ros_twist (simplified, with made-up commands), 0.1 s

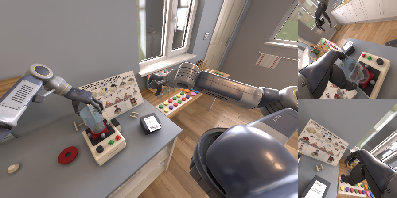R 483 -323 331, 33 -2 -94, 94 -10 33, 38, tips 15 20 124, 24 74 126, 6 74 125, -10 40 66, -22 39 60. L 579 1 262, 0 0 -100, 35 94 0, 85, tips 15 3 124, 24 -97 125, 6 -98 125, -10 -42 56, -22 -42 51. Base. Head -33 39. Camera 106 -47 654, 65 -42 -64, -54 -84 0

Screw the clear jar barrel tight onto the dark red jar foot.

right_twist: {linear: {x: 0.000, y: 0.000, z: 0.000}, angular: {x: 0.00, y: 0.00, z: 0.00}}
right_gripper: {position: 0.038}
right_thumb: {thumb_x: 0.000, thumb_y: 0.000, thumb_z: 0.000}
right_index: {index_x: 0.000, index_y: 0.000, index_z: 0.000}
right_middle: {middle_x: 0.000, middle_y: 0.000, middle_z: 0.000}
right_ring: {ring_x: 0.000, ring_y: 0.000, ring_z: 0.000}
right_little: {little_x: 0.000, little_y: 0.000, little_z: 0.000}
left_twist: {linear: {x: 0.000, y: 0.000, z: 0.000}, angular: {x: 0.00, y: 0.00, z: 0.00}}
left_gripper: {position: 0.071}
left_thumb: {thumb_x: 0.000, thumb_y: 0.070, thumb_z: -0.010}
left_index: {index_x: 0.000, index_y: -0.040, index_z: -0.010}
left_middle: {middle_x: 0.000, middle_y: -0.030, middle_z: 0.000}
left_ring: {ring_x: 0.000, ring_y: 0.000, ring_z: 0.000}
left_little: {little_x: 0.000, little_y: 0.000, little_z: 0.000}
cmd_vel: {linear: {x: 0.000, y: 0.000}, angular: {z: 0.00}}
head: {pan: 0.00, tilt: 0.00}
